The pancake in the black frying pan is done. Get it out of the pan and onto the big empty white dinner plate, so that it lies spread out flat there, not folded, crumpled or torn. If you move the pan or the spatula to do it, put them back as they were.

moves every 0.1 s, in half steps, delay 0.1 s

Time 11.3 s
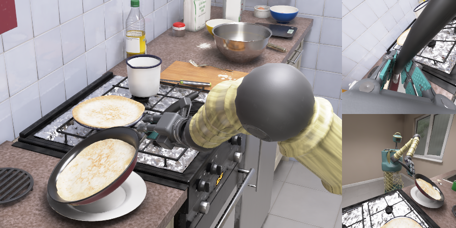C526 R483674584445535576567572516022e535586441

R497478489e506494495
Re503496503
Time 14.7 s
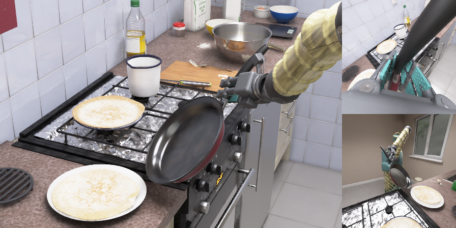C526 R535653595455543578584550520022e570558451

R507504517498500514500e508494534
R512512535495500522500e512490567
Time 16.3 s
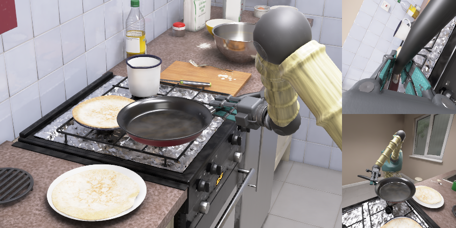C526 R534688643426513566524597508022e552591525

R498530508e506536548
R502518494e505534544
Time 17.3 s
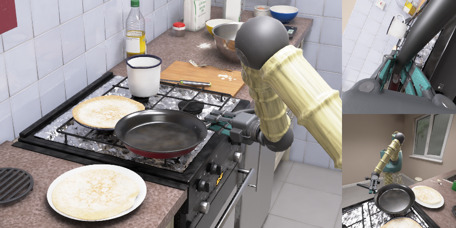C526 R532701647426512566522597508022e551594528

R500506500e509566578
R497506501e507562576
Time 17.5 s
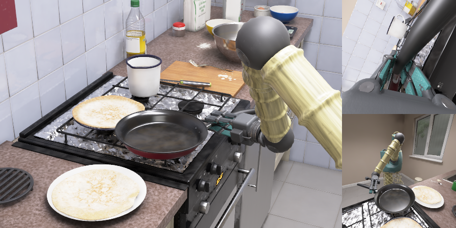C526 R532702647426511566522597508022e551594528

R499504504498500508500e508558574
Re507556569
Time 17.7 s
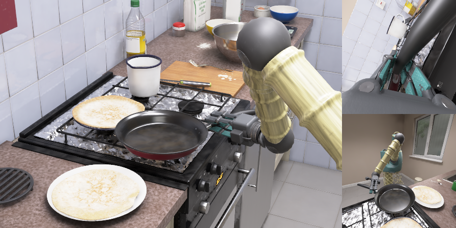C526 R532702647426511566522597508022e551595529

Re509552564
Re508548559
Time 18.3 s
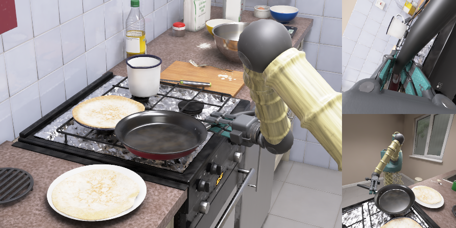C526 R532703647426511566521597507022e551597531

R499502504e507546557
Re506544552
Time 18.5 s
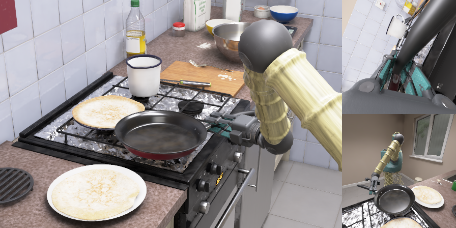C526 R532703648425511566521598507022e551598532

Re508542549
Re506540546
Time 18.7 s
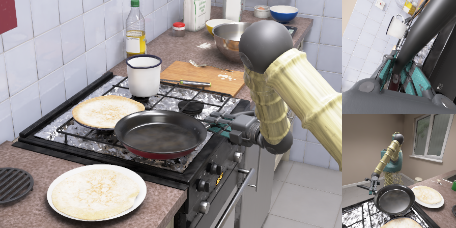C526 R532703648425511566520598507022e551598533

Re506540546
Re507538544
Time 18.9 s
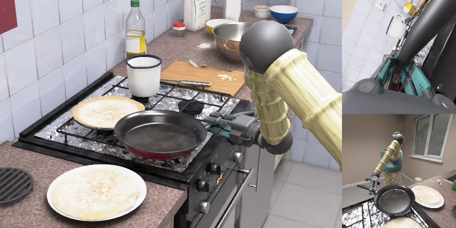C526 R532703648426511566520598507022e551598533

R500504500501498498534e507536544
hold
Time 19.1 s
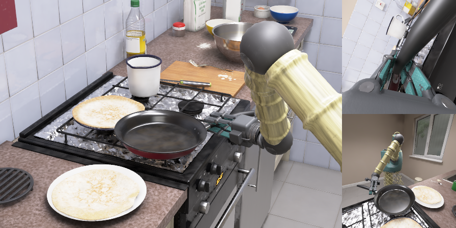C526 R532703648426510566520598507022e551599533

hold
hold
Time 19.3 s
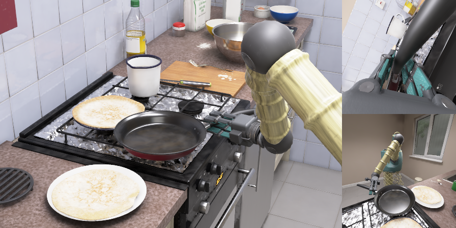C526 R532703648425511565522597508038e551599534

R499504502
R505504497
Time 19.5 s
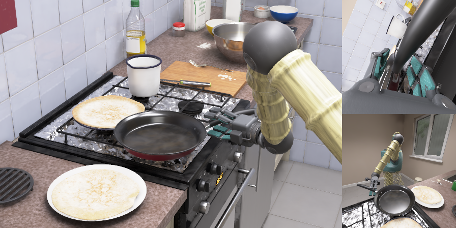C526 R532703648425511565521597508056e551599535

R511504493
R525502481
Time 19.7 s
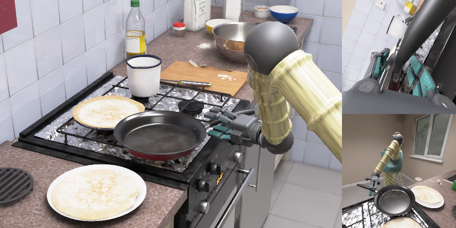C526 R532703647425511565521597508056e552600536

R539498470
R551490459e506494502
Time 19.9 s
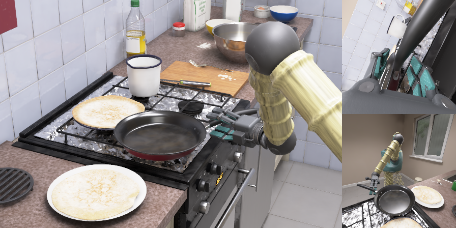C526 R535703645425511565521597508056e552600535

R556482451500500500508e509488497
R557468451500500500500e507482490
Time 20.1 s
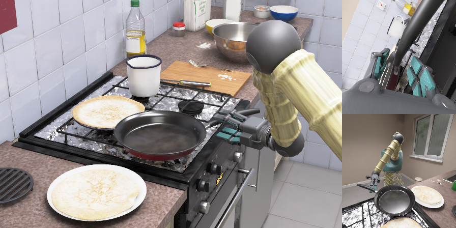C526 R540702641425511566521597508056e552598534

R555460452500500500514e505480483
R549450457e505476477
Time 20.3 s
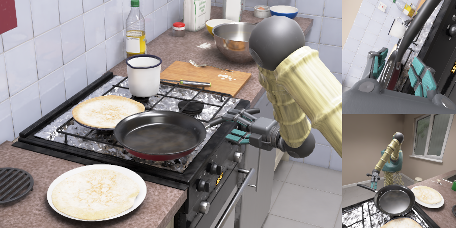C526 R546699636425511566521597507064e553595532

R544444461500500500508e506474475
R532446470e506474475
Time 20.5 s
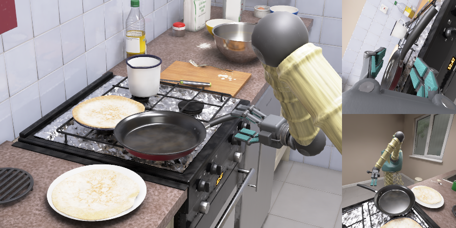C526 R552694631426511566521597507073e553592528

R526456479500500500509
R516470490
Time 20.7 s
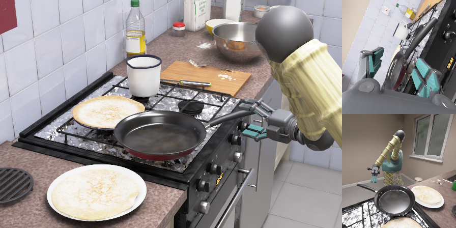C526 R555687627426511566521597507081e554588524

R507484498
R502496501
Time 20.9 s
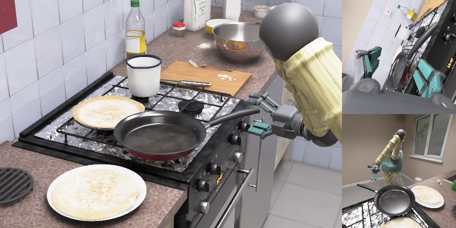C526 R558683625426511566521597508090e554587522

hold
R504494495
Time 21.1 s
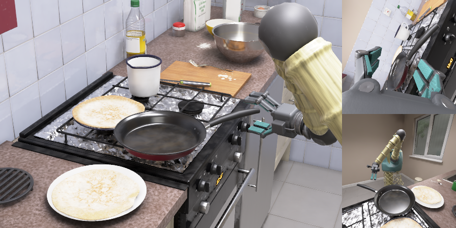C526 R558683626426512566521597507090e554586522

hold
hold
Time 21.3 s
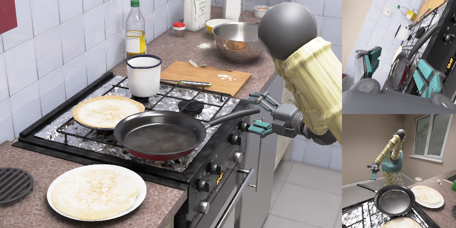C526 R558683625426512566521597507090e554586521

hold
hold
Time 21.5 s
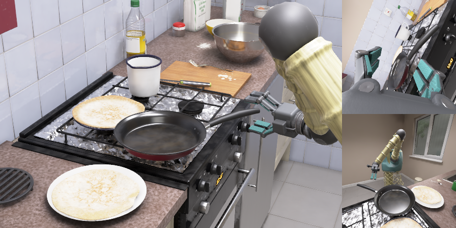C526 R558682625425511566521597507090e554586521

R499500502
hold
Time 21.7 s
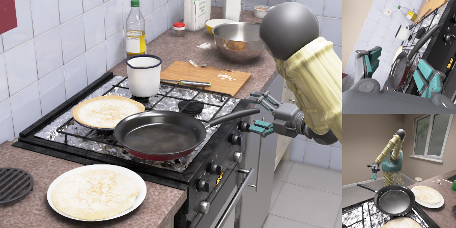C526 R558682625425511566521597507090e554586522

hold
R502496494
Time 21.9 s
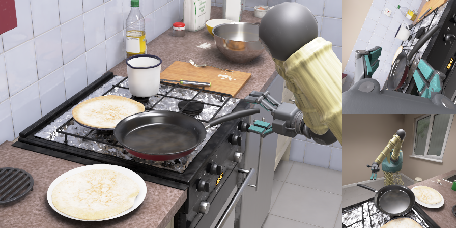C526 R558682625425512566521597507090e554586521

hold
hold
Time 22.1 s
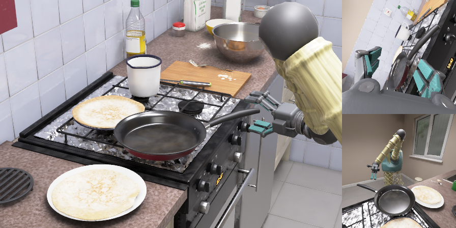C526 R558682625425511566521597507090e554586521

hold
hold
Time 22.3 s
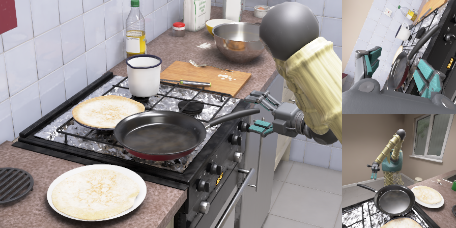C526 R558682625425511566521597507090e554586521

hold
hold
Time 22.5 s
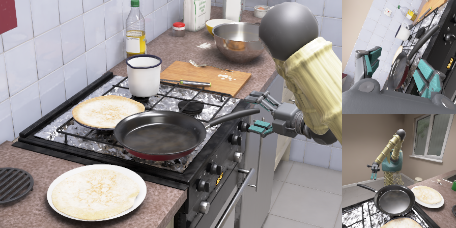C526 R558682625425511566521597507090e554586521

hold
hold
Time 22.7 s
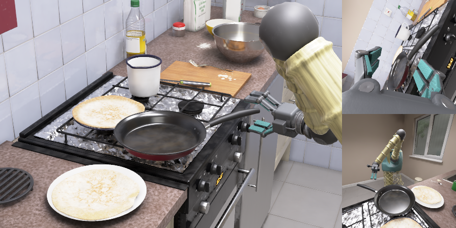C526 R558682625425511566521597507090e554586521

hold
hold
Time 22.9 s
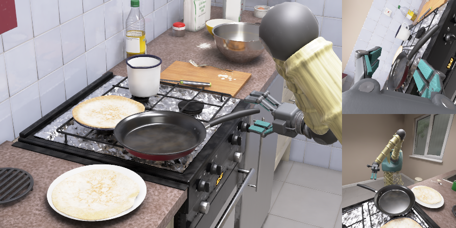C526 R558682625425511566521597507090e554586521

hold
hold
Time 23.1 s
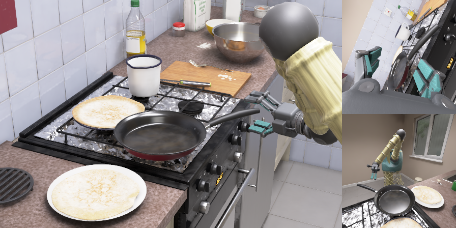C526 R558682625425511566521597507090e554586521

hold
hold
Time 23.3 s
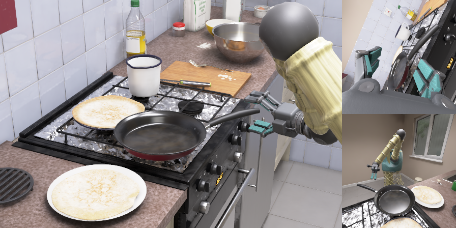C526 R558682625425511566521597507090e554586521

done
